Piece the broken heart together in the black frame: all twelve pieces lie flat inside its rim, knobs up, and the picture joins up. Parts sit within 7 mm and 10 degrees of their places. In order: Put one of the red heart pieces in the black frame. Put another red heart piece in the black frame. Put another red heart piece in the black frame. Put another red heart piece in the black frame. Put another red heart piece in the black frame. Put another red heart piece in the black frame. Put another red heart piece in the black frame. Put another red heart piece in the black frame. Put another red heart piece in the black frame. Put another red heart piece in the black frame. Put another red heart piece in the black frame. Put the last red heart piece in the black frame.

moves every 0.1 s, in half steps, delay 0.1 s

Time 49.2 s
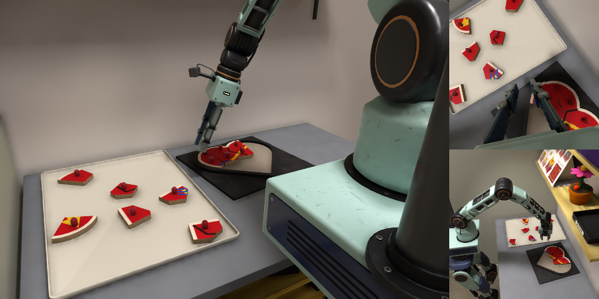C524 R480584450467594490470499595033e540456409

R409496412500448500500
R407496411499446502500
R410498410499446502500e435518490
R410502413500448500500
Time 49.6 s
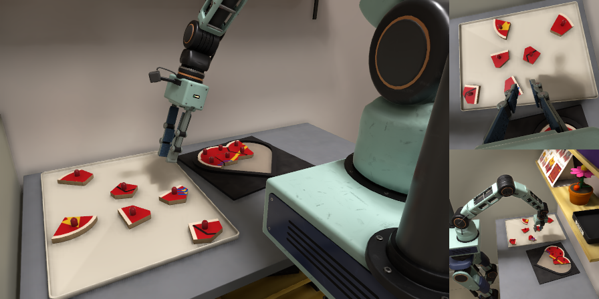C524 R460583431474594478434500575033e527459407

R412506412500448500500
R410506410499448502500
R410510413499448502500
R412514414500448500500
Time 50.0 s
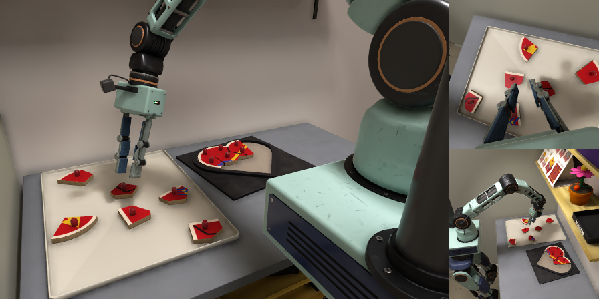C524 R441584411485594469410500544033e511466403

R414522416499450502500
R425530424499456502500
R448534447499470502500
R469532468502484501500
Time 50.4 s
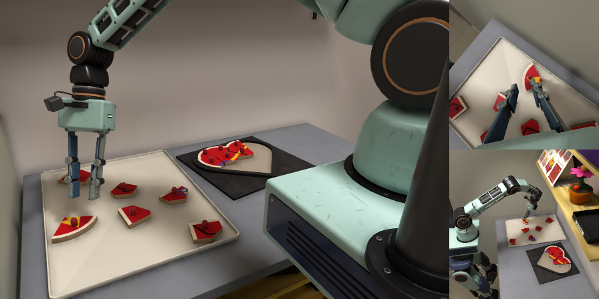C524 R422591393498594465400501507033e495479398

R489518489502494501500
hold
R502500501499500502500
R500500500
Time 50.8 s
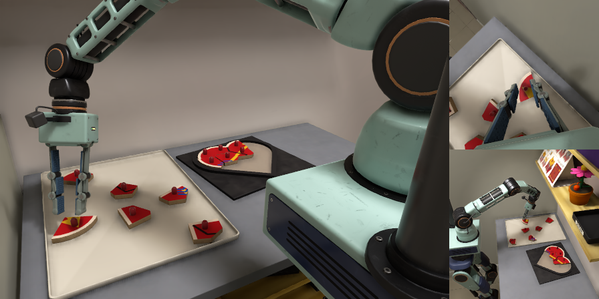C524 R421593392499594465400500504033e493481397

hold
R499502502
R499514504
R501528506
